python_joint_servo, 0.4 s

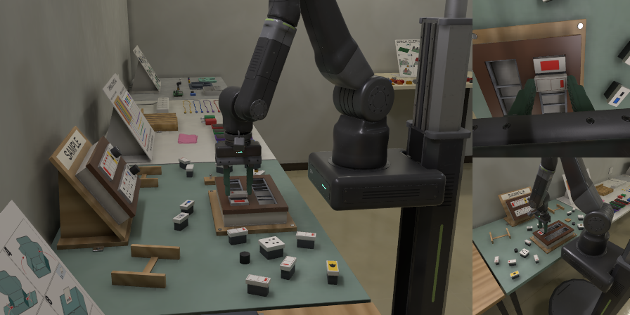R joints -22 41 116 0 23 -68, 400 69 88, 0 0 -100, 100 0 0, 44. Torso joints 506. Base. Camera 552 1292 544, -11 -95 -29, -99 12 -1
arm.servo_j([-0.388, 0.719, 2.022, 0.001, 0.403, -1.182])
arm.gripper.move(0.044)
torso.move(0.506)
base.move(0.000, 0.000, 0.000)

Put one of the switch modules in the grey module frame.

arm.servo_j([-0.387, 0.761, 2.022, 0.003, 0.359, -1.185])
arm.gripper.move(0.034)
